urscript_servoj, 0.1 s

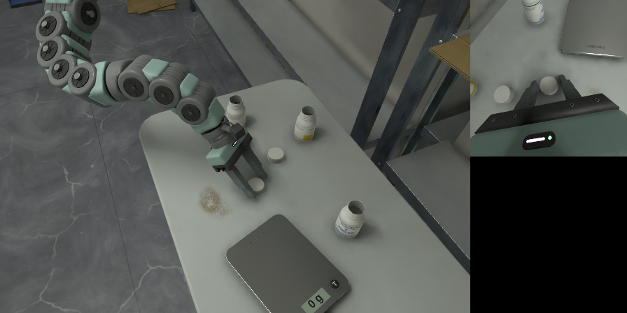R joints 27 4 30 26 -129 24 19, 557 -400 21, 51 -32 -80, -53 -85 0, 52. Torso joints 225. Base. Camera 479 -906 759, 3 63 -78, 100 -6 0
servoj([0.4676, 0.0617, 0.5169, 0.4597, -2.2572, 0.4234, 0.3265])
rq_move(134)
set_torso([0.225])
set_base([0.000, 0.000, 0.0000])

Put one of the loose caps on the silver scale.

rq_move(172)
set_base([0.000, 0.000, -0.0002])
